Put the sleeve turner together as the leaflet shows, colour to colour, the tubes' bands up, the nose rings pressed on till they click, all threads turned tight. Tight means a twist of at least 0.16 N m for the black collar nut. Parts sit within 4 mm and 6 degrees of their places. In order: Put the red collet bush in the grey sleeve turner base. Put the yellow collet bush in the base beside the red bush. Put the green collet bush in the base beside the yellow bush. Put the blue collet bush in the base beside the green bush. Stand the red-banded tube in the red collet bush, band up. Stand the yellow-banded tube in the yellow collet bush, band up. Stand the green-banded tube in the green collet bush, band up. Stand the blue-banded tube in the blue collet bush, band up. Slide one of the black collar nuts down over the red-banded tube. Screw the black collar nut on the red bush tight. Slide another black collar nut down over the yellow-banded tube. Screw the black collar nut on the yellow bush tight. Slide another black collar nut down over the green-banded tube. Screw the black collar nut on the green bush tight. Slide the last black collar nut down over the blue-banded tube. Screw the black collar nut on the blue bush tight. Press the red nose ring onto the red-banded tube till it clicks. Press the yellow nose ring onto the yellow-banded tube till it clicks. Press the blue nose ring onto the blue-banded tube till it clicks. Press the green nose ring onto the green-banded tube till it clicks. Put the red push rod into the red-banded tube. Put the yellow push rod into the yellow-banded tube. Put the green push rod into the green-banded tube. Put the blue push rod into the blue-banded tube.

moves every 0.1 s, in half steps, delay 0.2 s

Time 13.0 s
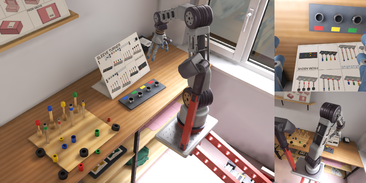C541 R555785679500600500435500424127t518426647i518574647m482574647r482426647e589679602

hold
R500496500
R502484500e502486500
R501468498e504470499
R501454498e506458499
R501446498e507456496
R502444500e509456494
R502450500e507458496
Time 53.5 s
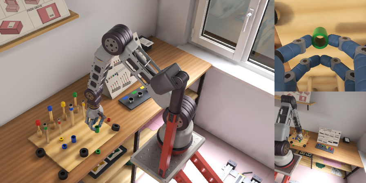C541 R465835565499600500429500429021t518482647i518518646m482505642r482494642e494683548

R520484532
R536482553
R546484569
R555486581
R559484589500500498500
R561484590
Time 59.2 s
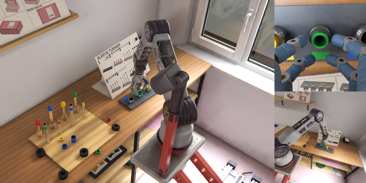C541 R528842650501600500429500430041t518471646i518528647m482519645r482481645e541700600

R498470499i500498500m500503501
R486456485
R464458463
R442466440t500499500i500501500m500502500r500498501
R429476427i500501500
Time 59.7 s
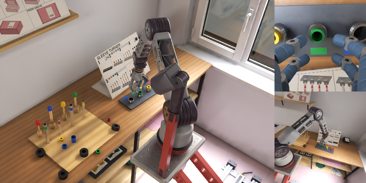C541 R526836649501600500429500430041t518472647i518528647m482527647r482473646e541696598

R423482420
R422484418
R422484416
R422484416
R420486416
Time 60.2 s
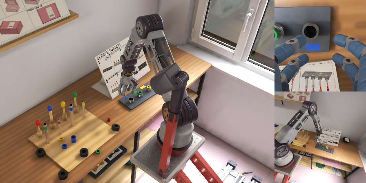C541 R508830630501600500429501430043t518471647i518529647m482529647r482471647e530686587

R421486418
R421486418
R422486416
R422486416
R422486418499500502500
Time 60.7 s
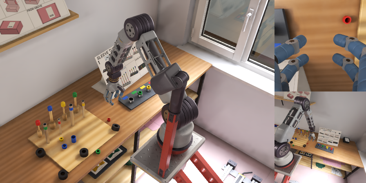C541 R488826609501600500429501430043t518471647i518529647m482529647r482471647e517681574

R422484418
R422486418
R420486416
R421488418
R422488418
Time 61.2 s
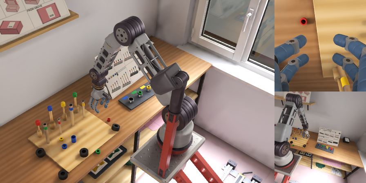C541 R468822588500600500429500430043t518471647i518529647m482529647r482471647e506678559

R422492418
R420498416
R420504416
R425514421
R434524430
